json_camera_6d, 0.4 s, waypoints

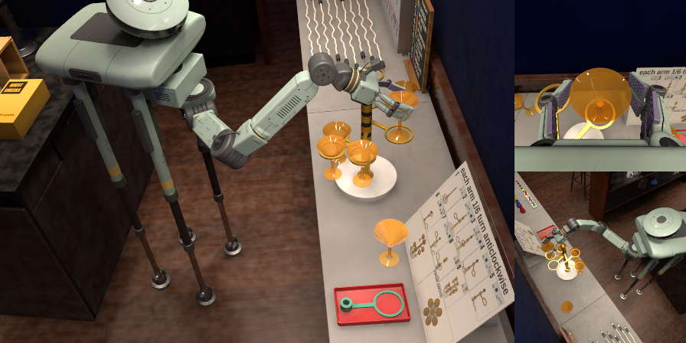R 393 -189 1510, 92 31 25, -5 70 -71, 88. Base. Camera 2209, -12 -70 -70
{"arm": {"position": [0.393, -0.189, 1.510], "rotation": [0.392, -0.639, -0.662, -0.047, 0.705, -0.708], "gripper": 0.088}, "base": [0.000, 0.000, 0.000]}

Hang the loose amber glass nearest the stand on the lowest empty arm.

{"arm": {"position": [0.401, -0.140, 1.559], "rotation": [0.389, -0.638, -0.665, -0.050, 0.706, -0.706], "gripper": 0.086}, "base": [0.000, 0.000, 0.000]}
